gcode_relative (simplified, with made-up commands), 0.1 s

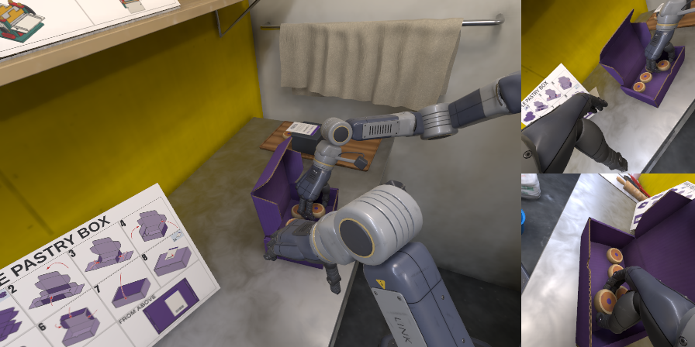R 506 -72 29, -5 -11 -99, 39 91 -12, 43, tips 15 17 124, 23 75 125, 6 76 125, -10 42 59, -21 40 54. L 416 218 194, 0 0 -100, -95 32 0, 96, tips 15 12 123, 21 -106 124, 4 -106 125, -13 -107 122, -28 -104 102. Base. Camera 295 493 640, 45 -65 -61, -87 -49 -12

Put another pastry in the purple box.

T1 G91 G1 X0.5 Y-0.3 Z-1.4 A0.0 B0.0 C0.0 S42.8
T1 M100 (thumb) 0.0 -3.0 0.0
T1 M100 (index) 0.0 2.0 0.0
T1 M100 (middle) 0.0 2.0 0.0
